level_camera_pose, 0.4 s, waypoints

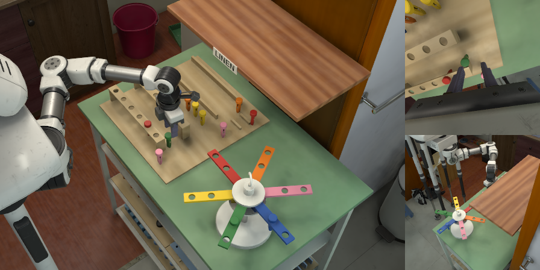R -94 1280 1076, 0 100 0, 47 0 -88, 38. Camera 1411, 1 77 63, 100 -1 0
R477820519500600500547500412038

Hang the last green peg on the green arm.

R474826524500600500538500407038
